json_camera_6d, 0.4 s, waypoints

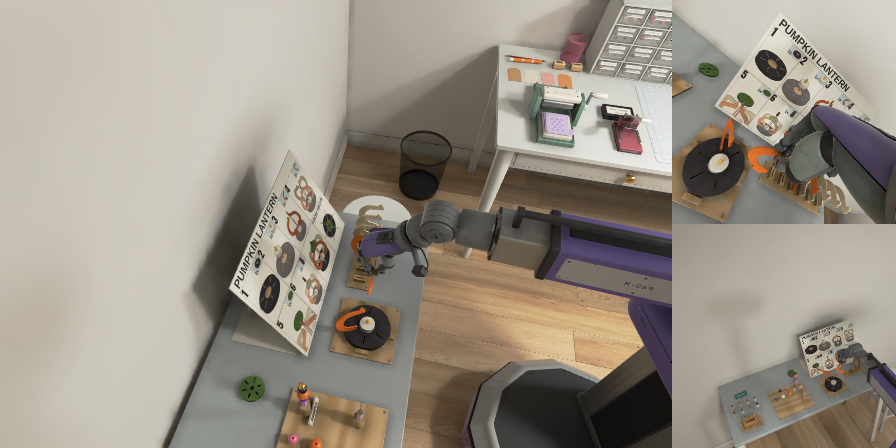R 84 105 1052, -1 62 79, -96 -23 16, 0, tips 15 40 122, 23 55 121, 6 55 123, -8 29 65, -17 31 58. Base. Camera 1070, 1 -63 -78
{"arm": {"position": [0.084, 0.105, 1.052], "rotation": [-0.278, 0.755, -0.594, -0.961, -0.226, 0.162], "gripper": 0.000, "thumb": [0.015, 0.040, 0.122], "index": [0.023, 0.055, 0.121], "middle": [0.006, 0.055, 0.123], "ring": [-0.008, 0.029, 0.065], "little": [-0.017, 0.031, 0.058]}, "base": [0.000, 0.000, 0.000]}

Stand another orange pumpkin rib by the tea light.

{"arm": {"position": [0.097, 0.156, 1.033], "rotation": [0.182, 0.769, -0.613, -0.983, 0.136, -0.121], "gripper": 0.000, "thumb": [0.016, 0.047, 0.119], "index": [0.023, 0.053, 0.120], "middle": [0.006, 0.051, 0.121], "ring": [-0.008, 0.029, 0.064], "little": [-0.016, 0.031, 0.059]}, "base": [0.000, 0.000, 0.000]}
